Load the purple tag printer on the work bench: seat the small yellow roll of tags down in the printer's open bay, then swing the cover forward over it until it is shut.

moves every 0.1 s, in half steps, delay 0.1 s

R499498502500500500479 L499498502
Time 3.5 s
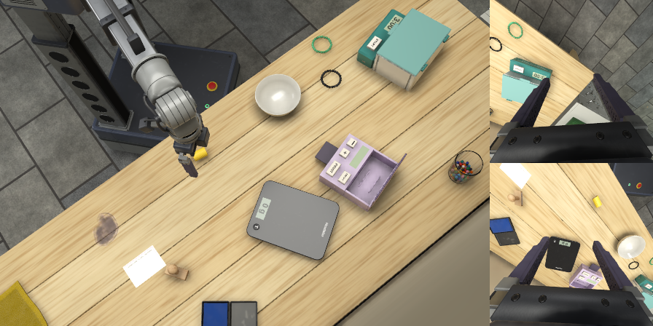C569 R449774360500600500520500598080e435711381 L570774530500600500521500598080e545711535

R498498506499506497500 L502498501498500493500
R496498511498514493500 L504496501496500483500
R493496519496524488500 L504494500495500474500
R491496524495530485500 L506488500494500466500
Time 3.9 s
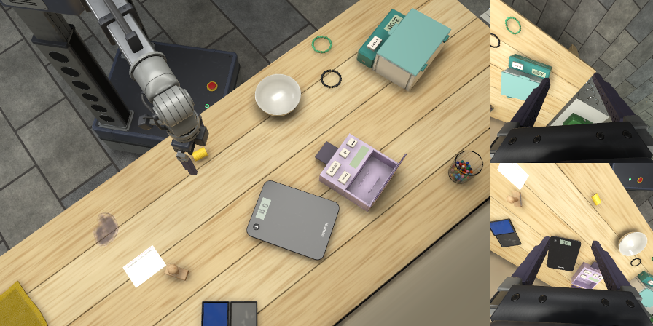C569 R449774361504600498528500596067e433711384 L571774529509600498521500598080e540711536

R492494527494534483500 L509482499492500460500
R492494527492534482500 L508476501490500458500
R492492527491536484500 L509468499490500458500
R490490526490536486500 L509462499492500460500
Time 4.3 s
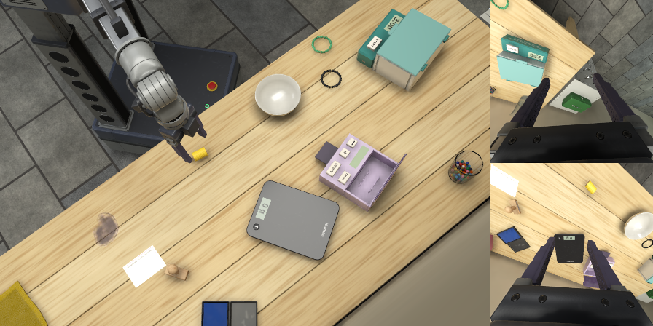C569 R447773366515598491550500587059e425711393 L572770529536593492521500598080e525711539

R490488526490536486500 L509460499493500463500
R492488527489534485500 L506464500493500467500
R493488525486534486500 L504474500495500479500
R493486525485536488500 L502486501497500490500
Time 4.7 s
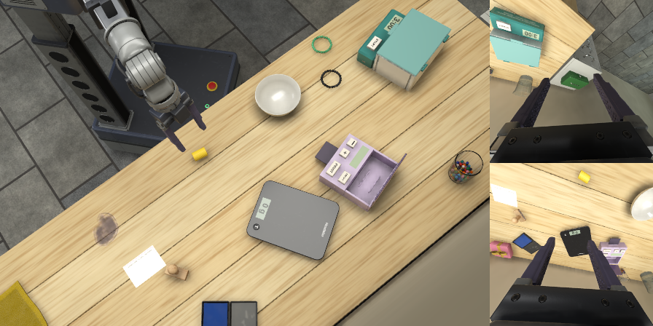C569 R445771371521596479570500572059e419711405 L574763529555583488521500598080e515711541

R491484524485536488500
R490484526485536488500
R491484524486532491500
R493486519490528494500
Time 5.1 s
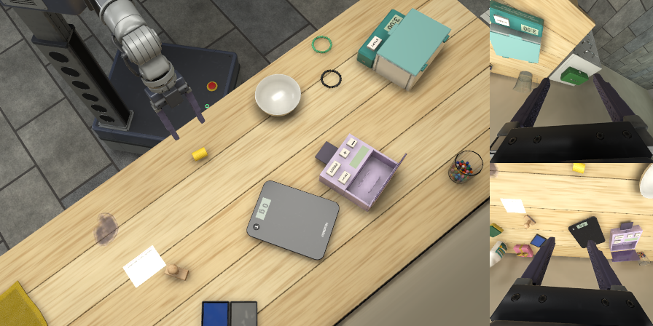C569 R443768376521591465585500553059e416711419 L574762529556582488521500598080e514711541

R496490509493518495500
hold
hold
hold
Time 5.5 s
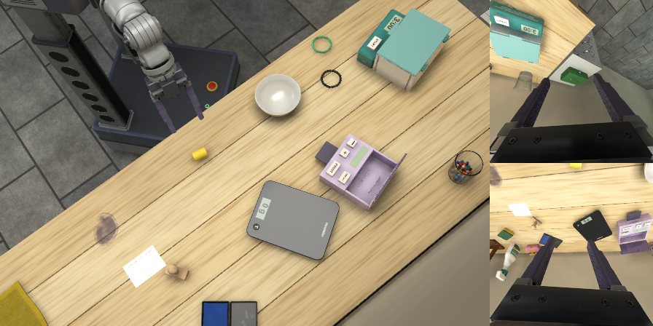C569 R443767377520590460589500546059e416711422 L574763529556582488521500598080e514711541

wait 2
R499502502 L499504502
R499510502e502512501 L499510502e500512500
R499520502e502522501 L500520500e500522500
R500530500e502532501 L500530500e498532499
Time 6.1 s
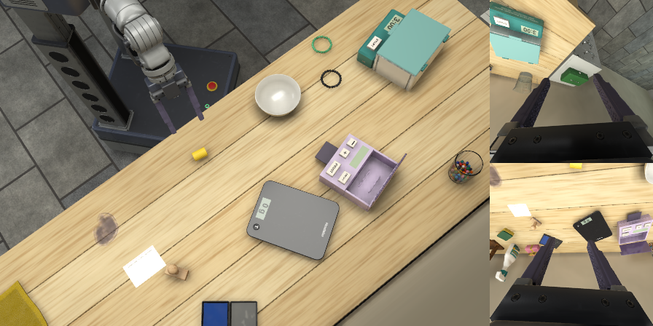C569 R443769377520590461589500546059e416713422 L574765529556582488521500598080e514713541

R500540500e502540501 L500540500e500540500
R500546500e503546499 L499546502e500546500
R499554502e503548497 L499554502e504548500
R499560502e505548493 L499560502e509548499
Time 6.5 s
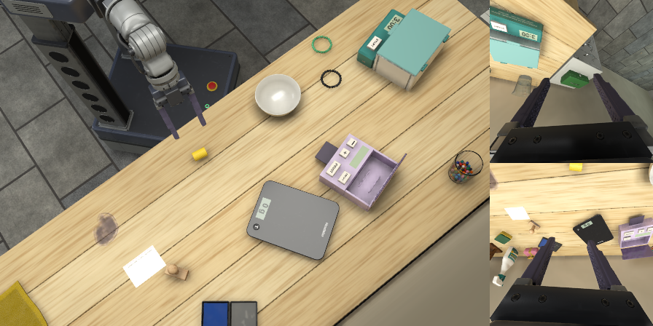C569 R443778377520590461589500546059e416722422 L574774529556582488521500598080e514722541

R500560500e504548495 L500560500e507548498
R500558500e503548497 L502556501e504548500
R499554502e502548501 L500554500e500548500
R499554502e501548503 L499552502e500548500
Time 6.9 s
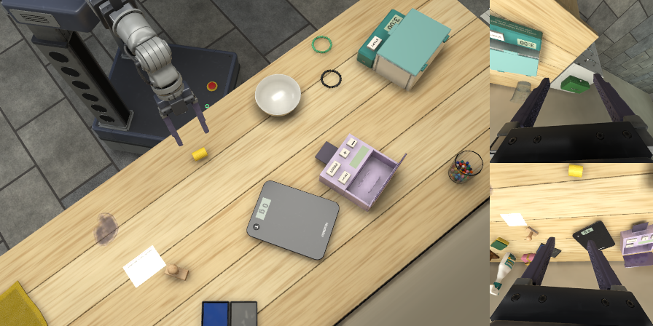C569 R443789377520590462589500546059e416732421 L574784529554583488521500598080e515732541

R500556500e503548499 L499556502e500548500
R500556500e503548499 L499556502e503548499
R500556500e503548499 L500556500e503548499
R499556502e502548501 L500554500e500548500
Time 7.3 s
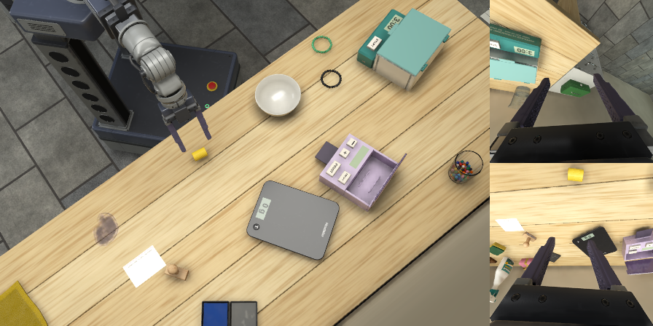C569 R443799377520590462589500546059e416742421 L574794529554583489521500598080e515742541

R499556502e503548499 L500554500e501548498
R499556502e502548501 L499554502e500548500
R500556500e503548499 L499554502e500548500
R500556500e503548499 L499554502e500548500
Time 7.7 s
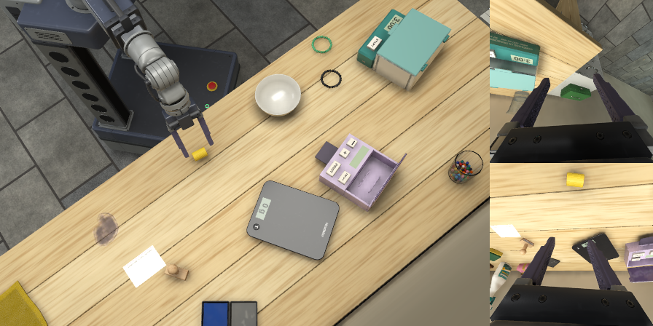C569 R443809377520590462589500546059e416752421 L574804529554583489521500598080e515752541

R500556500e502548501 L500554500e501548498
R499554502e502548501 L500554500e500548500
R499556502e502548501 L500556500e501548498
R499556502e503548499 L499556502e503548499
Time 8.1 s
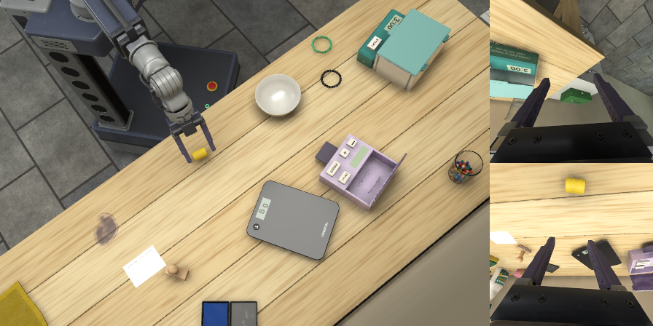C569 R443819377520590462589500546059e416762421 L574814529554583488521500598080e515762541

R500556500e503548499 L499554502e500548500
R500554500e502548501 L499552502e500548500
R500554500e502548501 L500552500e500548500
R500554500e502548501 L500554500e501548498
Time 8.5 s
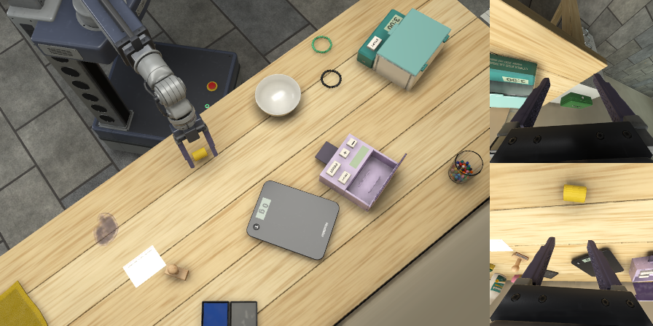C569 R443829377520590462589500546059e416772421 L574824529555583488521500598080e515772541

R500554500e502548501 L500554500e501548498
R499552502e501548503 L500550500e498548499
R499544502e497548507 L499542502e493548502
R499534502e498540506 L499532502e493540502
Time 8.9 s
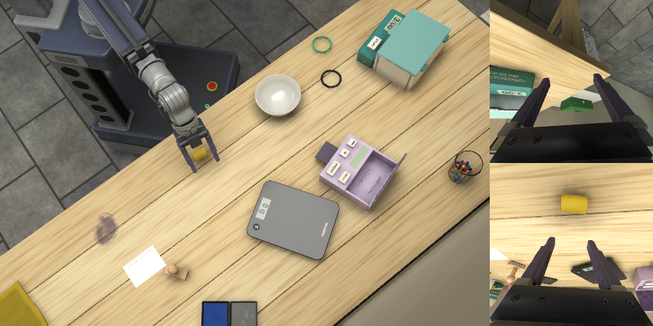C569 R443838377520590461589500546059e416782422 L574834529556582488521500598080e515782541

R500522500e500524504 L499522502e497524501
R500510500e502512501 L500510500e500512500
hold
hold
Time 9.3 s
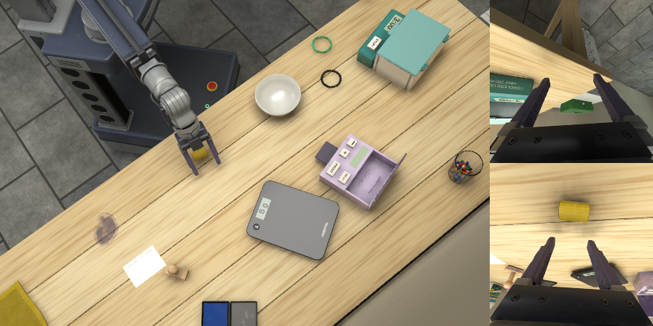C569 R443842377520590461589500546059e416785422 L574837529556582488521500598080e514785541

hold
R491506518507500505500
R480516535516500508500
R471522553525500514500
R467522558530500516478
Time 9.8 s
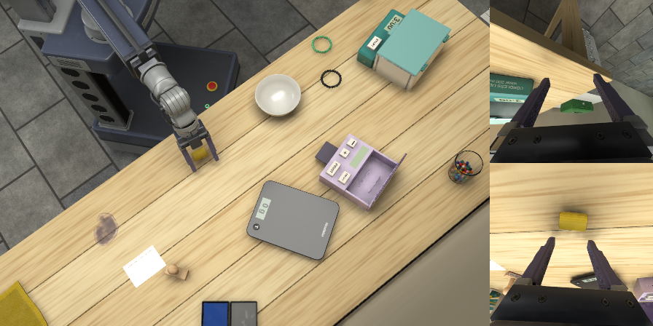C569 R440844383515594469589500546059e416785422 L574837529556582488521500598080e514785541

R476518546528500515500
R487512523524500511500
R495506507514500508500
hold
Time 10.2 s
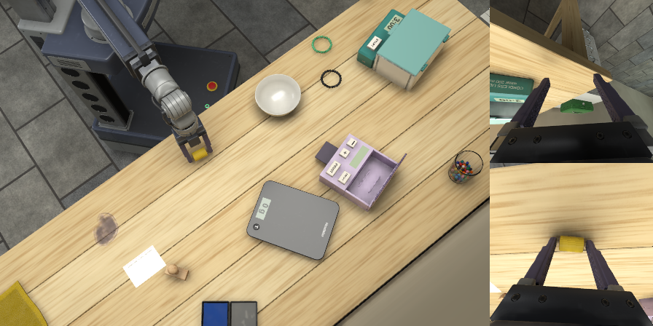C569 R437847389508599485589500546045e417785419 L574837529556582488521500598080e514785541

R499498502
hold
hold
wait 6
R503494497491500495496
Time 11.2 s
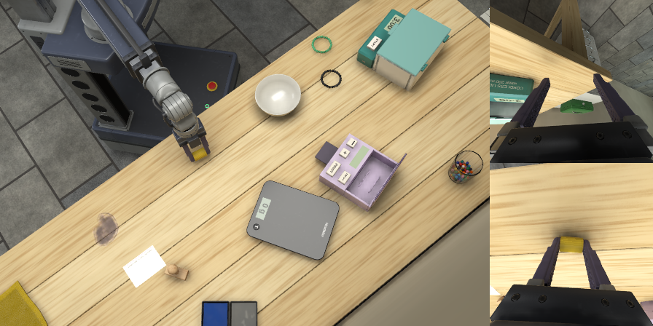C569 R437847389507599485589501546039e418785419 L574837529556582488521500598080e514785541

R510490491482500491500
R530482477473498486500
R555476463468496483500
R579470466466492483500
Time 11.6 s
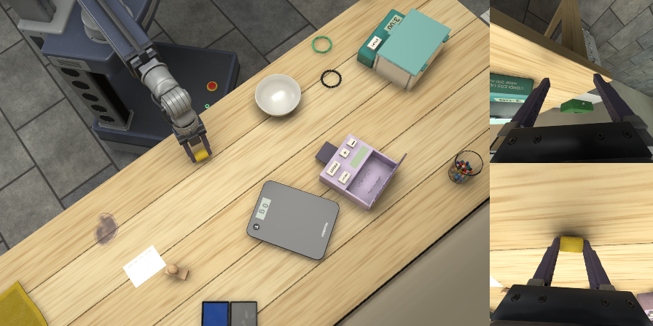C569 R440845386514595473588500547039e417785423 L574837529556582488521500598080e514785541

R592464477467490481500
R597458488467488479500
R595454493467488479506
R593450497467488479500
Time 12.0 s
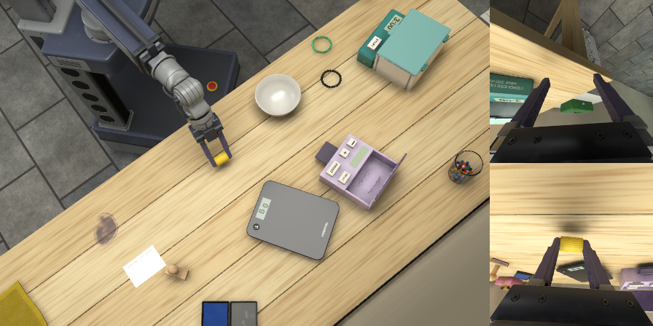C569 R458838381528584454585500552039e425785429 L574837529556582488521500598080e514785541

R590448500469488480500
R596456494477488483500
R606468485483486487500
R613482479492486493500
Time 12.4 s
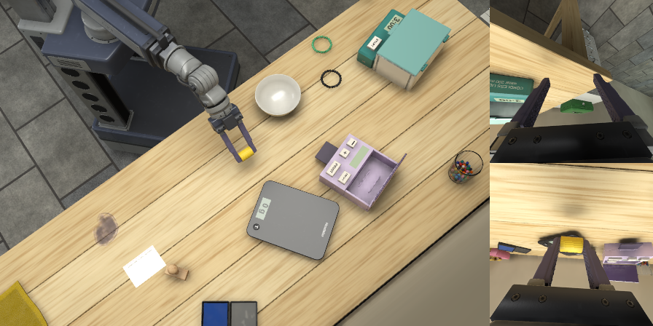C569 R477829380542570442581501559039e434785432 L574837529556582488521500598080e514785541

R613492479497488497500
R615498480501488498500
R613498479500488500500
R613498479500486500500
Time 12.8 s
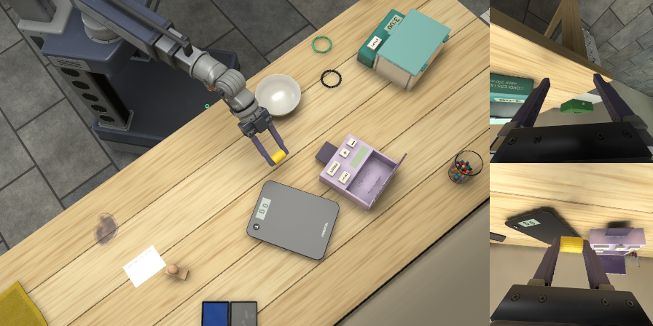C569 R500828376548568445575500566039e453785424 L574837529556582488521500598080e514785541

R612498481500486500500
R615498480500488500500
R613498479500488500500
R613496479501488498500
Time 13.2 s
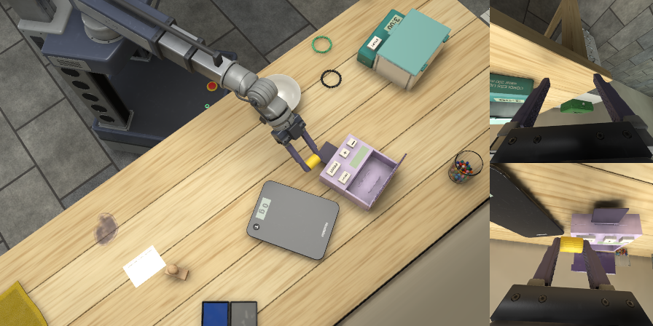C569 R523828372552568449570501572039e472785416 L574837529556582488521500598080e514785541

R612498481501486498500
R610504480503486503500
R606512481505488508500
R589520485508490512500
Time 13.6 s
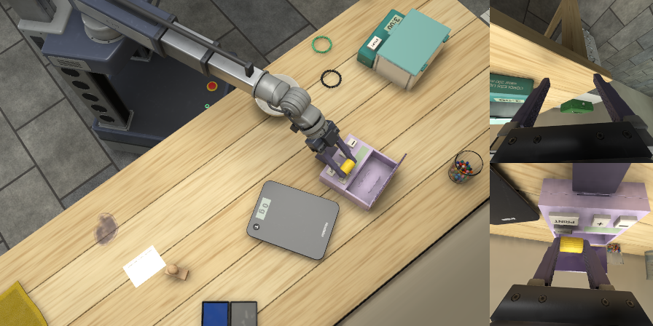C569 R546829367556569455563500578039e492785408 L574837529556582488521500598080e514785541

R568522490510492512500
R536514495507494509500
hold
hold
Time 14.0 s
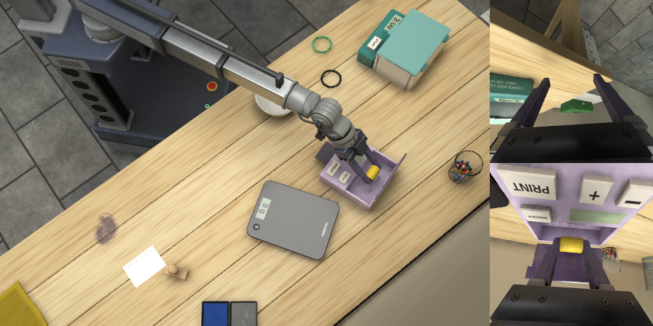C569 R558833365553576461559501581039e504785402 L574837529556582488521500598080e514785541

hold
hold
hold
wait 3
R497510501506500507500
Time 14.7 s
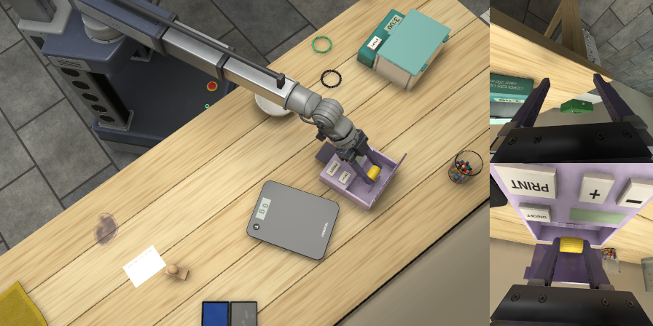C569 R558833365553576461559501581039e503785402 L574837529556582488521500598080e514785541

R496524500511502515500
R496534499517502524500
R496538499520500527500
R496538500523500530500
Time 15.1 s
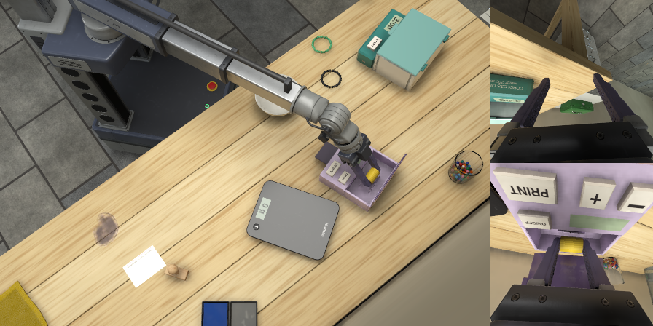C569 R557839365541586469559500581039e510785397 L574837529556582488521500598080e514785541

R496532500521500529500
R497524503519500524500
R497514503513500518516
R497506501507500509500
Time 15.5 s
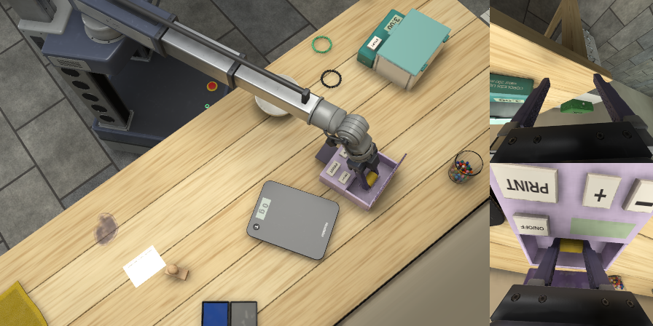C569 R557845365526595481559500581039e519785390 L574837529556582488521500598080e514785541

R497500501
hold
R497498501500500500500
hold
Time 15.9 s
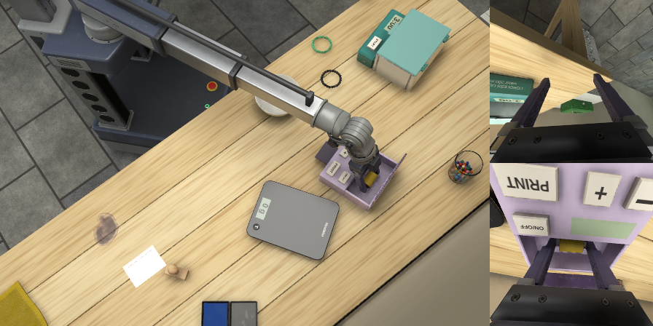C569 R556845365525595482559500581055e520785390 L574837529556582488521500598080e514785541

hold
hold
hold
hold
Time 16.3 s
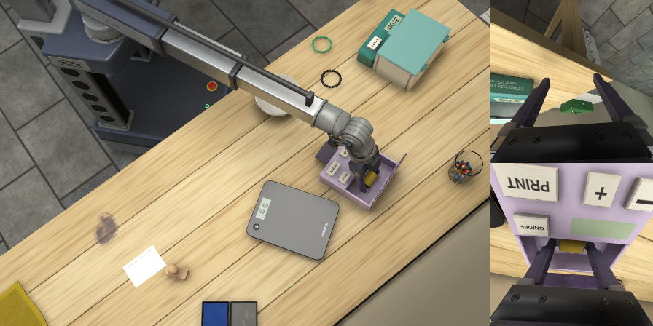C569 R556845365524595482559500581055e520785390 L574837529556582488521500598080e514785541

R499490502494500493500
R499482502487500484500
R497470501482500474500
R497462501478500468500
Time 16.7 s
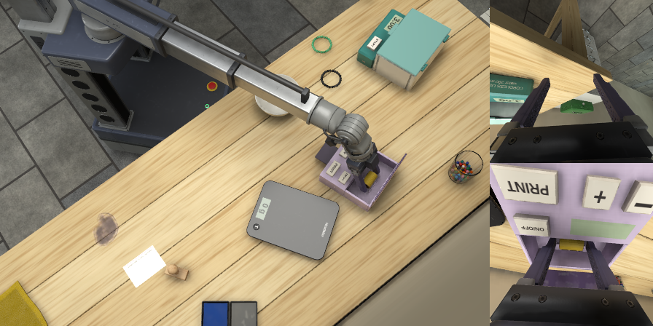C569 R556843365533591475559500581055e515785394 L574837529556582488521500598080e514785541

R497454501476500467500
R499448504474500467500
R497442501474500467500
R497436501475500465500
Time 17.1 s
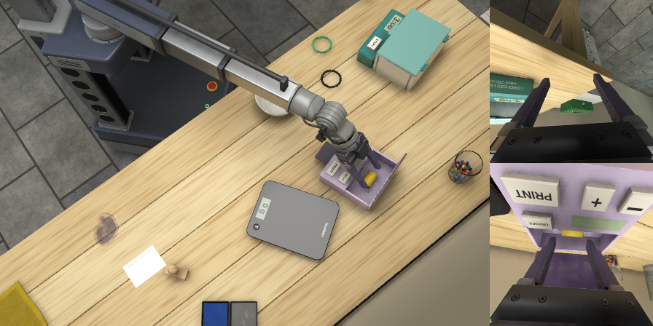C569 R556833365552576461559501581055e502785403 L574837529556582488521500598080e514785541

R497432501475500465500
R499428502475500465500
R507424498474500467500
R518424487476500467500
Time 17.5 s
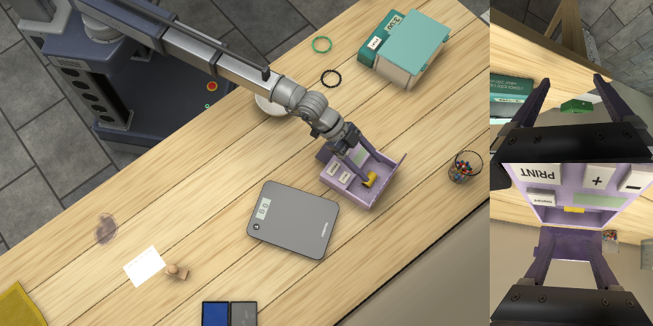C569 R556820365567555450559500581055e493785409 L574837529556582488521500598080e514785541

R544440468482500474500
R569464449490500486500
R574498447500500500500
R556522459507500509500
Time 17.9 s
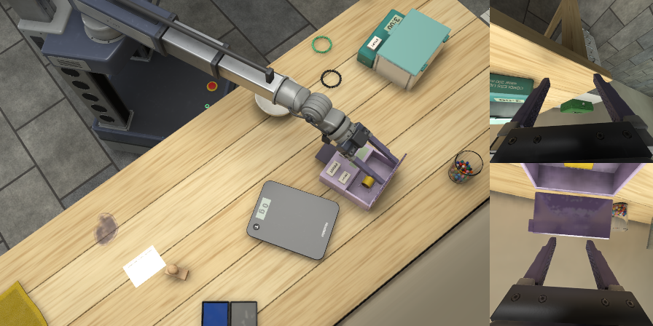C569 R568813357573543447559500581055e501785404 L574837529556582488521500598080e514785541

R529520479507500509500
hold
hold
hold
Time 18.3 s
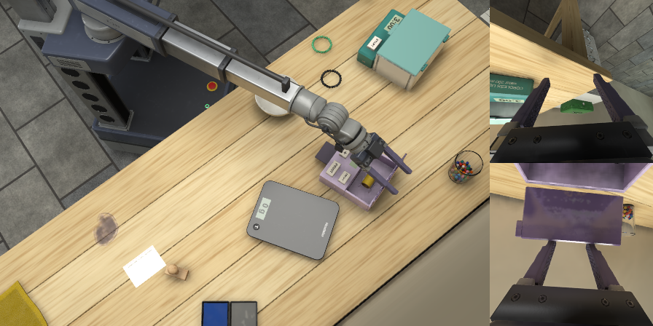C569 R571816354571548448559500580055e506785400 L574837529556582488521500598080e514785541

hold
R488500508499500502500
R477502515501500503500
R467502524
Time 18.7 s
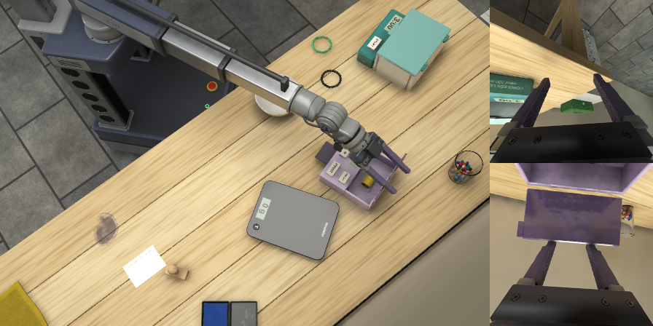C569 R570816356570549448559500581055e504785401 L574837529556582488521500598080e514785541

R461504528503500503500
R456510532504500506500
R450518536505500508500
R449528538510500514500
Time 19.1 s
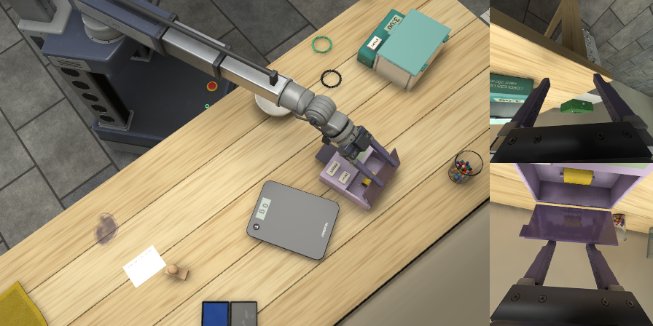C569 R561818362568552449559500581055e497785406 L574837529556582488521500598080e514785541

R452540535514500518500
R464544527517500522500
R474544518517500522500
R486538510514500520500
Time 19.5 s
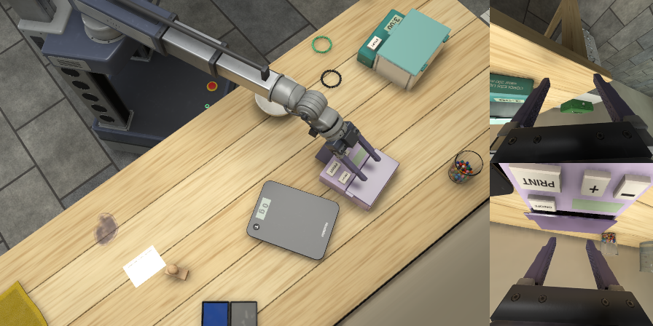C569 R554827367560566456559500581055e495785408 L574837529556582488521500598080e514785541

R492530505513500518500
R496524505510500514500
R497518503508500512500
R497516501507500509500
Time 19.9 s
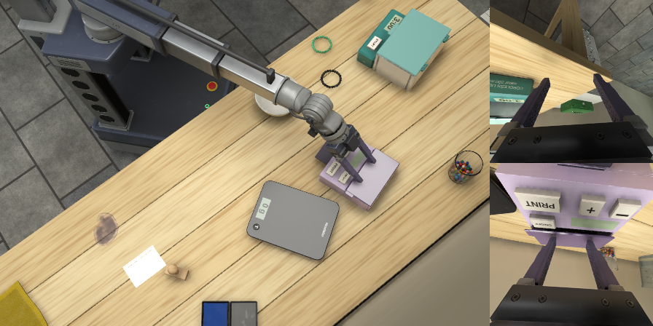C569 R553832368553575461559500581055e498785406 L574837529556582488521500598080e514785541

R498516499507500509500
R498512499505500508500
hold
hold
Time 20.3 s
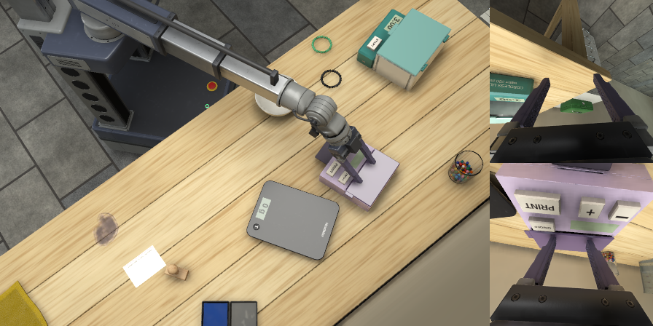C569 R553833368551577462559500581055e500785404 L574836529556582488521500598080e514785541

R497496501497500497500
R497482501492500488525
R494460504484500479500
R491442507478500472500
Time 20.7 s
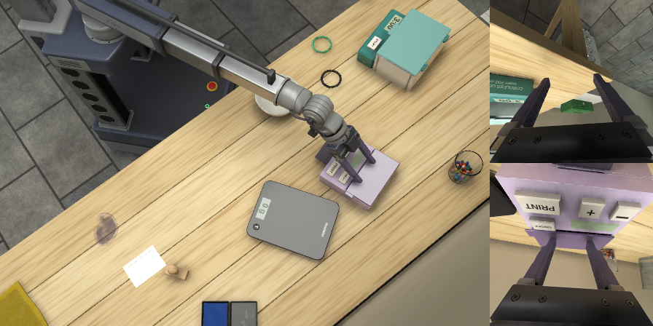C569 R552830368557571458559500581055e496785407 L574837529556582488521500598080e514785541

R482432513477500470500
R476428519478500468500
R467434524481500471500
R465446525484500479500
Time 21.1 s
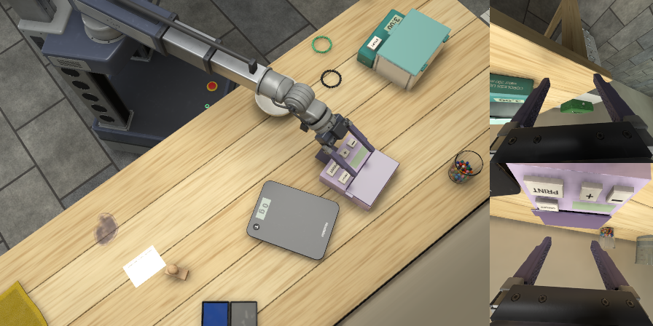C569 R548818371569551449559500581080e483785416 L574837529556582488521500598080e514785541

R476468517490500488500
hold
hold
hold
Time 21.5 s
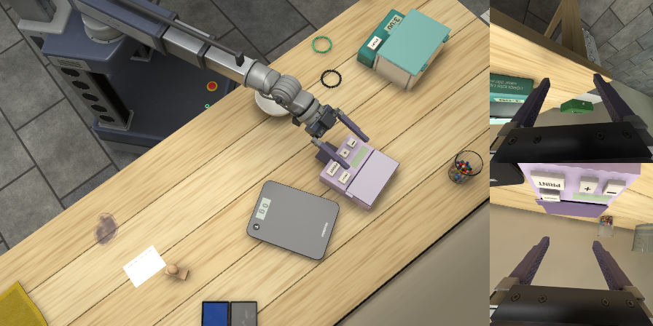C569 R545814374572545447559500581080e479785419 L574837529556582488521500598080e514785541

R498496499
hold
hold
hold
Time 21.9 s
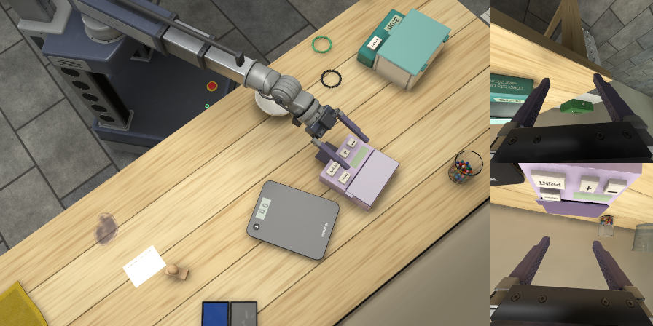C569 R545814373572545447559500581080e479785419 L574837529556582488521500598080e514785541

hold
hold
hold
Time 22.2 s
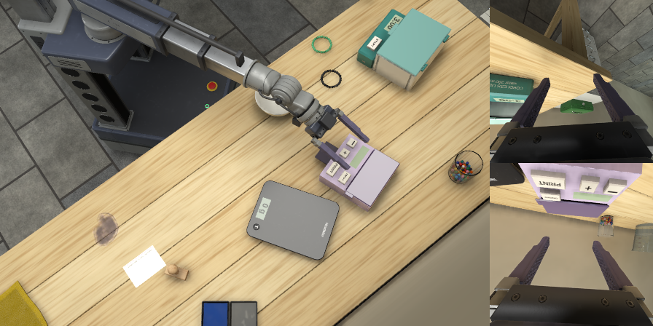C569 R545814373572545447559500581080e479785419 L574837529556582488521500598080e514785541

R499498502
done
